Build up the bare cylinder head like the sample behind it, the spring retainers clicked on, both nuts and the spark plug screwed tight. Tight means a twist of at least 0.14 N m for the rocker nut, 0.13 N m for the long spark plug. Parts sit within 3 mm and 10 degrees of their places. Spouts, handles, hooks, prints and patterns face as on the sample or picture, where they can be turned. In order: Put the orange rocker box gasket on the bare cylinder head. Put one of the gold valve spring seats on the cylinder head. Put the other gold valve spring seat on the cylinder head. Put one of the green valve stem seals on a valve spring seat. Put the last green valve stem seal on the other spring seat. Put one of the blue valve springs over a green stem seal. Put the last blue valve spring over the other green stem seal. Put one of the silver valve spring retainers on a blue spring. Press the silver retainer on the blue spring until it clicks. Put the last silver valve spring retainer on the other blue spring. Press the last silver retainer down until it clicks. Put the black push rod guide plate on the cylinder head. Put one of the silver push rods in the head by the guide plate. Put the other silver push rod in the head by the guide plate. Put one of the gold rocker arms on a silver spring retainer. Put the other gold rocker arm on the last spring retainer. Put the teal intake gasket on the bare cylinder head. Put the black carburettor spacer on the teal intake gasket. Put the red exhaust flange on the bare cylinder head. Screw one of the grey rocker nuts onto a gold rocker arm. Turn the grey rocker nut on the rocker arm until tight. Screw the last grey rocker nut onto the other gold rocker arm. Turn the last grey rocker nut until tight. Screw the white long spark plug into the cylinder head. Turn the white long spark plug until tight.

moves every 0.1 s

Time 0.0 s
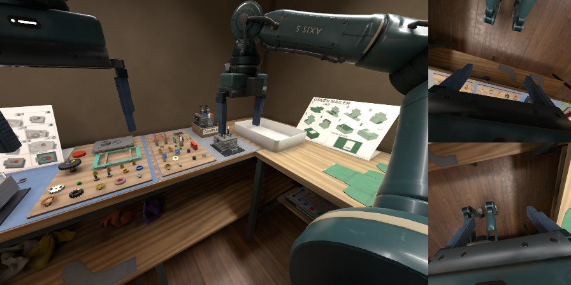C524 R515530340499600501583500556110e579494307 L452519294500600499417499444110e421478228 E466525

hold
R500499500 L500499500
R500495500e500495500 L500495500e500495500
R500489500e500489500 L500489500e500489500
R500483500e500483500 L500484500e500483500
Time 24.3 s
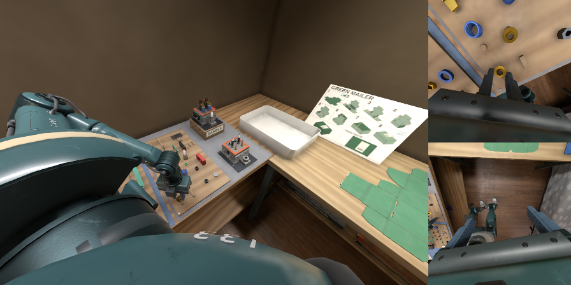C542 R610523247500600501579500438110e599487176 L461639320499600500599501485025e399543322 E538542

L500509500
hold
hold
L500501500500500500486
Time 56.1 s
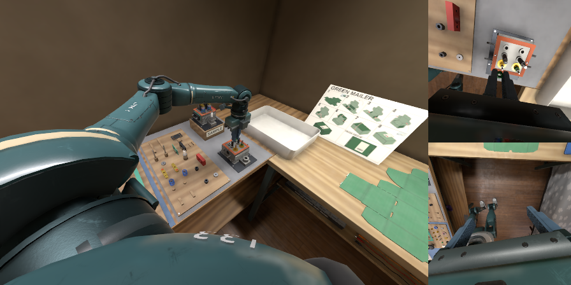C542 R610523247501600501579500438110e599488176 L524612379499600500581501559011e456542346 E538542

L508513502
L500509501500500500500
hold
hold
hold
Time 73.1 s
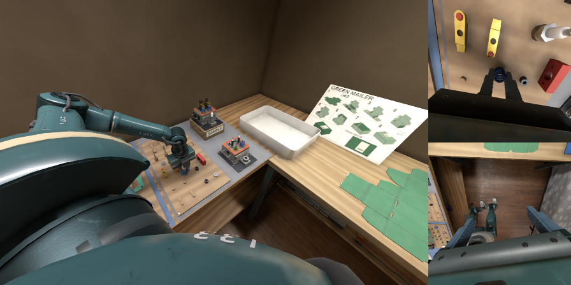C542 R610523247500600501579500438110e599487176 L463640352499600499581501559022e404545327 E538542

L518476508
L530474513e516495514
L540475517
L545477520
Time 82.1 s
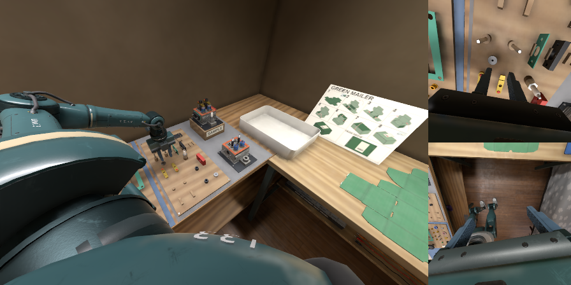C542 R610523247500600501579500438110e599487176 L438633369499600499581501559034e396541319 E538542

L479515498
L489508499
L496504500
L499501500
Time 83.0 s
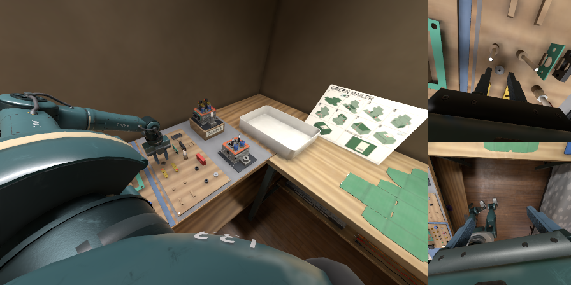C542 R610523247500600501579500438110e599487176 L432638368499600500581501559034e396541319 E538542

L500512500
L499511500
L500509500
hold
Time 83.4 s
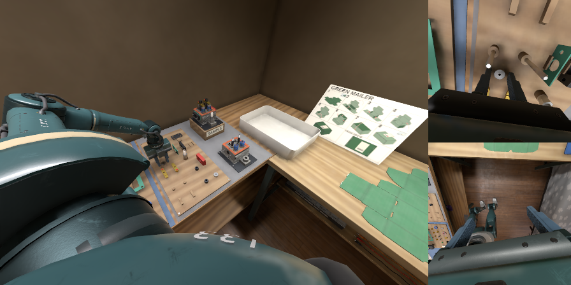C542 R610523247500600501579500438110e599487176 L432643368499600499581501559034e397542321 E538542

hold
L500500500
L500500500500500500485
hold
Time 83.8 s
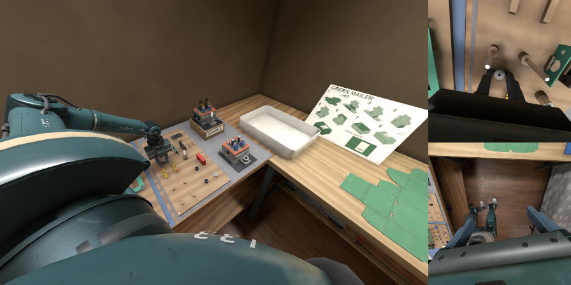C542 R610523247500600501579500438110e599487176 L432644368499600499581501559025e397542321 E538542

hold
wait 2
L500500500500500500495
L500496500
L501490500
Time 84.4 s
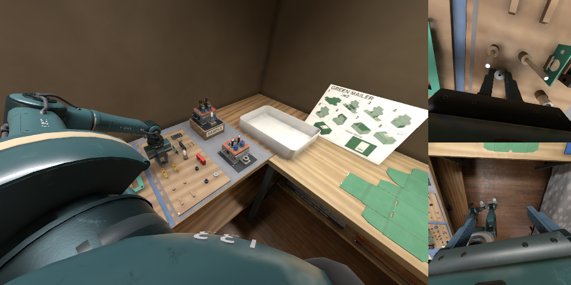C542 R610523247500600501579500438110e599487176 L432643368499600499581501559023e397542320 E538542

L507482501
L517473502
L529468505
L539468507
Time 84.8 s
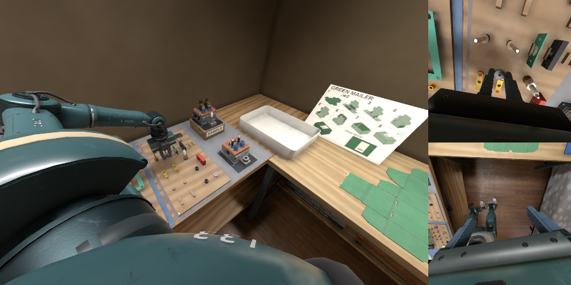C542 R610523247500600501579500438110e599487176 L441631370499600500581501559023e397541320 E538542

L545472507
L548476508
L551480509e525498525
L552483509e531497526
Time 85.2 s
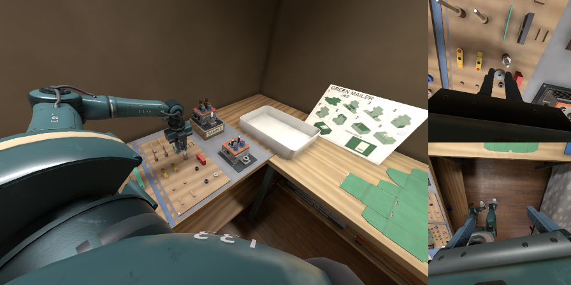C542 R610523247501600501579500438110e599487176 L459623373499600499581501559023e405542328 E538542

L553486510e535498526
L553488509500500499500e536499524
L554488510
L554488509
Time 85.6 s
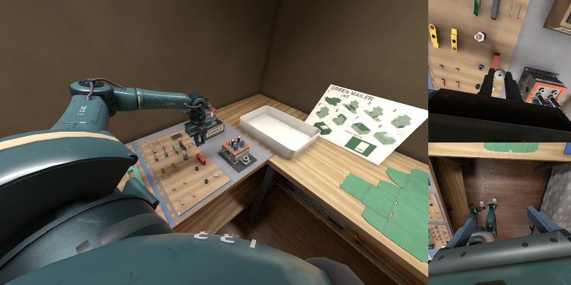C542 R610523247501600501579500438110e599488176 L484617377500600500581501559023e420541338 E538542

L554488509
L553488509
L553488509
L553489509
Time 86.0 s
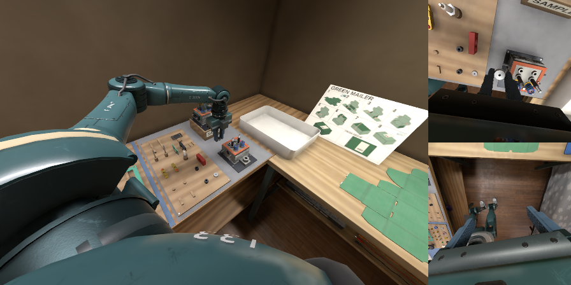C542 R610523247501600501579500438110e599488176 L506612381499600500581501559023e439541345 E538542

L554491510
L554494509
L551499508
L545504508
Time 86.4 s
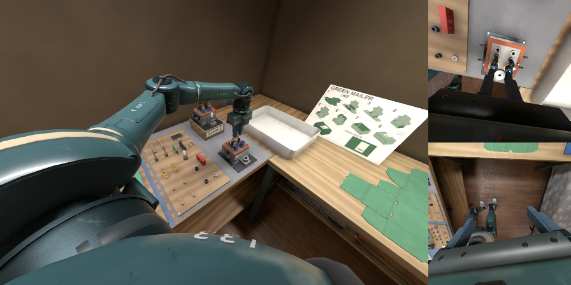C542 R610523247501600501579500438110e599488176 L528610384499600499581501559023e462542346 E538542

L532510506
L516513503
L504512502
L499506501
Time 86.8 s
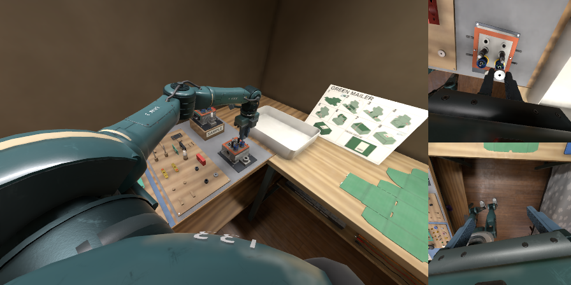C542 R610523247501600501579500438110e599488176 L534615385500600500581500559023e473545344 E538542

hold
hold
hold
L500502500
L500505500
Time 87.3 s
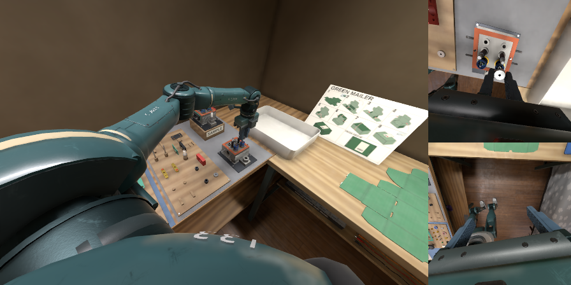C542 R610523247500600501579500438110e599488176 L534616385500600500581500559023e473545344 E538542

L500508500
L500509500
L500509500
L500508500
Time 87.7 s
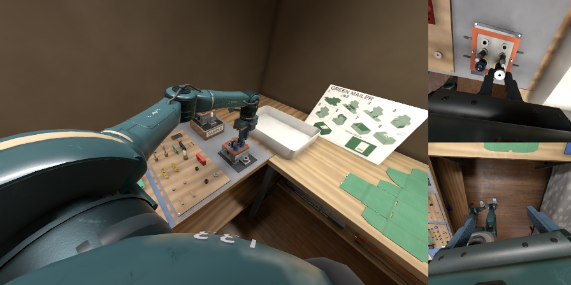C542 R610523247500600501579500438110e599488176 L534619385500600500581500559023e473547344 E538542

L500507500
L500507500
hold
hold
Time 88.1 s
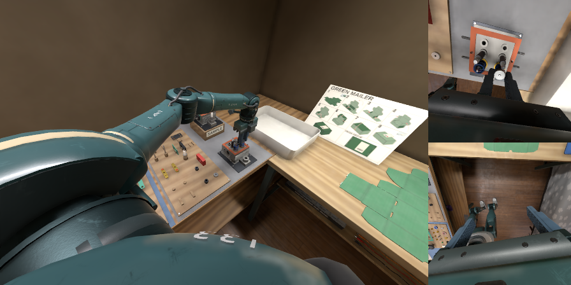C542 R610523247500600501579500438110e599488176 L534621385500600500581500559023e474548344 E538542

hold
L500501500500500500510
L500501500500500500506
hold
hold
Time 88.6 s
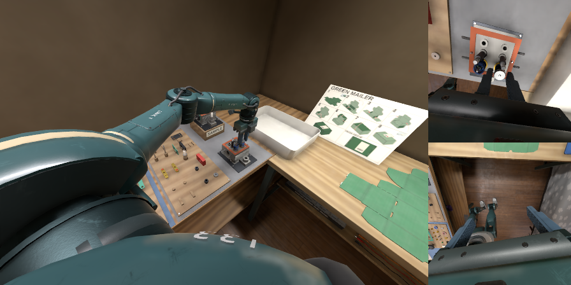C542 R610523247500600501579500438110e599488176 L534621385500600500581500559029e474549344 E538542

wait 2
L500498500
L500496500
L500494501
L500494500
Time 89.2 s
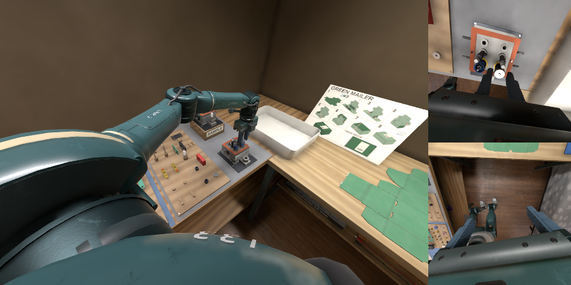C542 R610523247500600501579500438110e599488176 L534620385500600500581500559029e474548344 E538542

L499495500
hold
hold
L501500500500500500481
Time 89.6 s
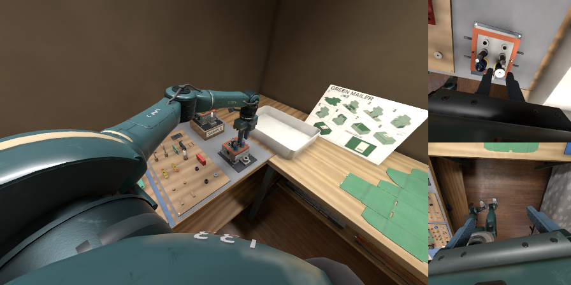C542 R610523247500600501579500438110e599488176 L534619385500600500581500559029e473547344 E538542

hold
hold
hold
hold
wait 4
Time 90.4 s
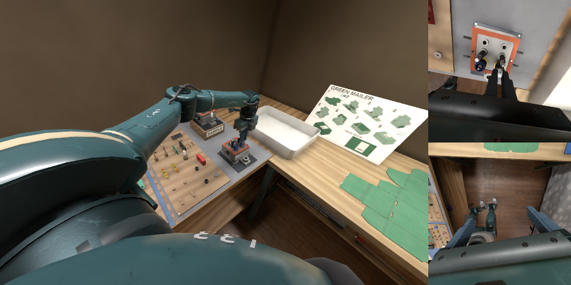C542 R610523247500600501579500438110e599488176 L534619385500600500581500559010e473547344 E538542

L500503500
L500506500
L500509500
L499511500
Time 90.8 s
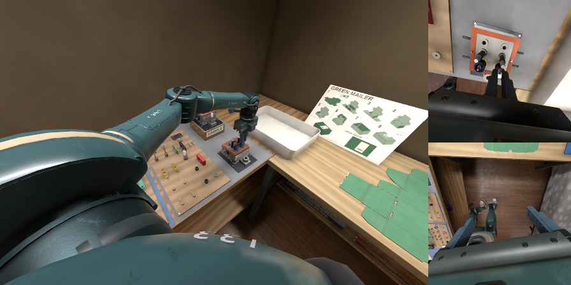C542 R610523248501600501579500438110e599488176 L534620386500600500581500559010e474548344 E538542

L499515500
L499517500499500501500
L499517500
hold
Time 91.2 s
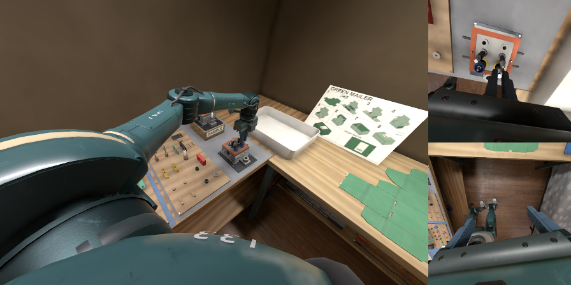C542 R610524248501600501579500438110e599488177 L534620386500600500580500559010e475549344 E538542

hold
L500509500
L500501500
L500494500
L500487499
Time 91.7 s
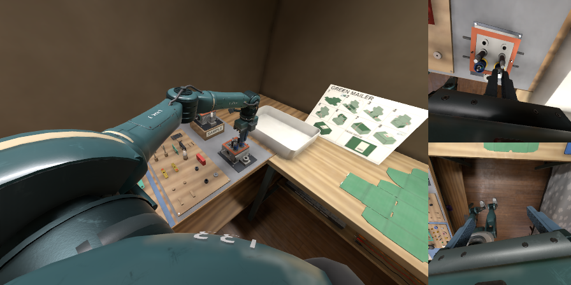C542 R610524247500600501579500438110e599488176 L534620385499600499581501559010e474548343 E538542

L497476496
L492471491500500500525e480480505
L481485481
L471505471
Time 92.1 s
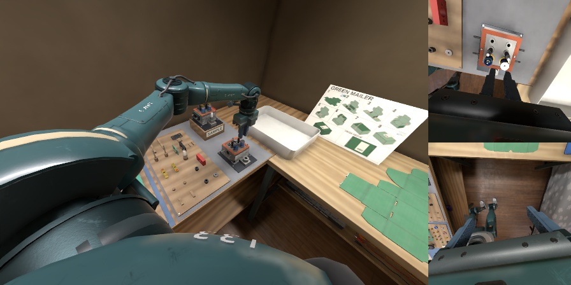C542 R610524247500600501579500438110e599488176 L530611381499600500581501559024e466542346 E538542

L465517466
L465521465
L469526467
L471530469
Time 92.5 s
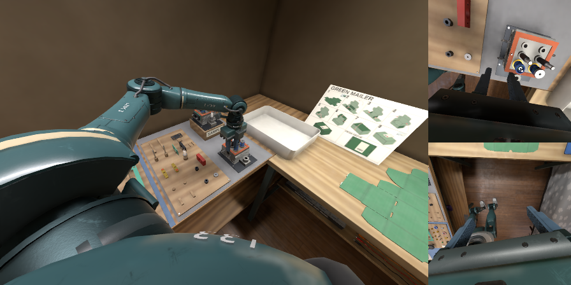C542 R610524247500600501579500438110e599488176 L516619368499600500580501559035e447543346 E538542

L471532470
L472532471
L474530473
L477527476e482506495
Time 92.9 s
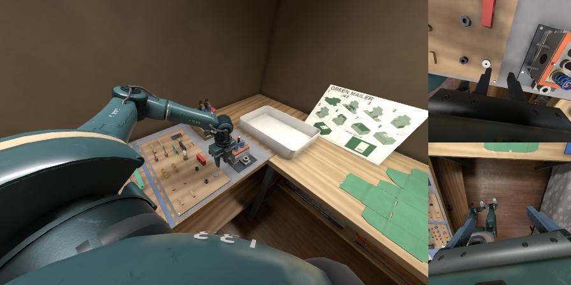C542 R610524247500600501579500438110e599488176 L505632355499600499581501559035e437547344 E538542

L484519483e489502497
L490512490
L496505496
hold
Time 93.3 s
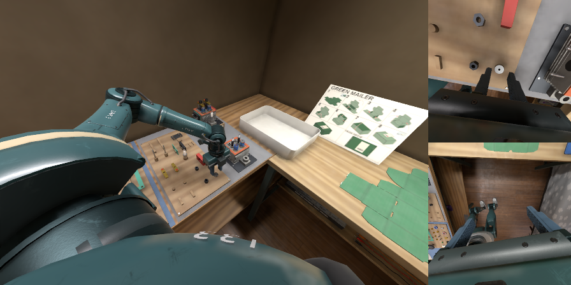C542 R610523247500600501579500438110e599487176 L500637350499600499581501559035e433548343 E538542

hold
L500503500
L500507500
L500511500
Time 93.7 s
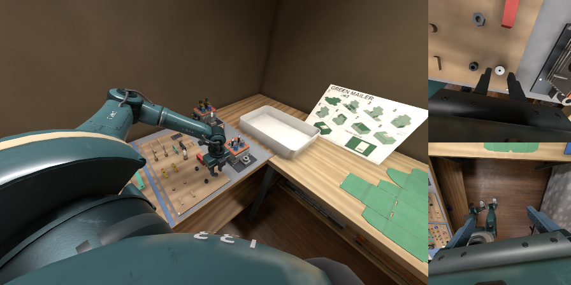C542 R610523247500600501579500438110e599487176 L500639350499600499581501559035e434549343 E538542

L500513500
L499512500
L500509500
hold
